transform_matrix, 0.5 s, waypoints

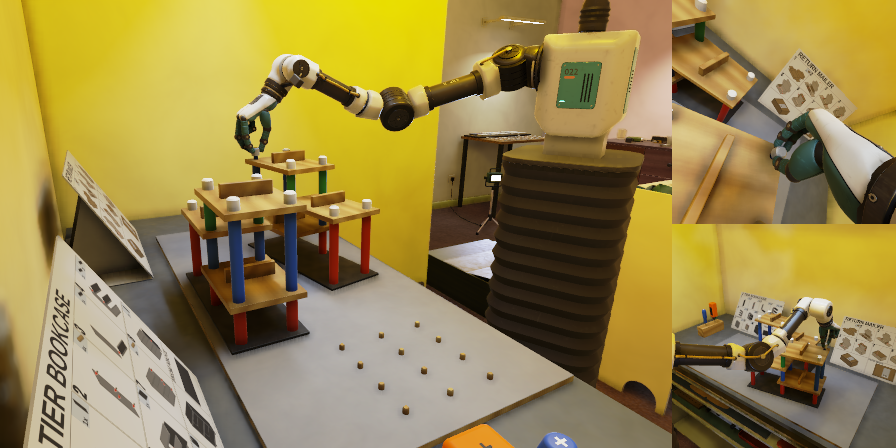R 501 -685 290, -3 -2 -100, 90 -44 -2, 12, tips 15 32 124, 25 57 125, 6 60 125, -10 43 56, -22 42 51. Base. Camera 1352 179 450, -78 -55 -30, -58 82 1
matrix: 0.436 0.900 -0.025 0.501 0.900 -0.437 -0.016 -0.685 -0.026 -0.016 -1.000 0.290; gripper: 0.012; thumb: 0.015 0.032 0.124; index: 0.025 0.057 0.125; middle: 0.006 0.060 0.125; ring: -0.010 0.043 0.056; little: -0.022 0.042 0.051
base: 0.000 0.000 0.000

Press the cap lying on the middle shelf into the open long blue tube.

matrix: 0.437 0.899 -0.024 0.501 0.899 -0.437 -0.016 -0.685 -0.025 -0.015 -1.000 0.281; gripper: 0.000; thumb: 0.019 0.056 0.115; index: 0.021 0.042 0.119; middle: 0.005 0.050 0.120
